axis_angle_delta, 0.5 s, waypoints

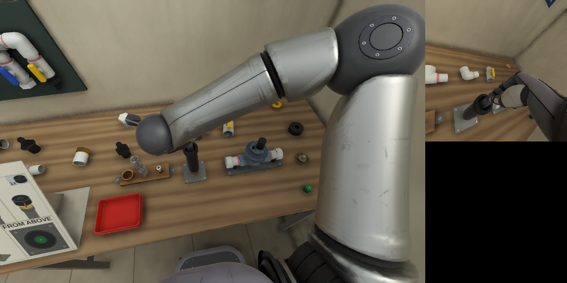R 421 8 205, 18 14 -97, 65 -76 1, 0, tips 9 37 104, 14 43 106, 6 38 54, -8 36 47. Base. Head -9 55. Camera 120 -12 623, 56 -9 -82, -16 -99 0

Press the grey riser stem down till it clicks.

position: -0.1 -0.3 0.1; gripper: 1.7; thumb: 0.3 -1.9 0.0; index: -0.1 1.8 0.1; middle: 0.0 -0.1 0.8; ring: 0.0 -0.2 0.8
base: 0.0 0.0 0.0
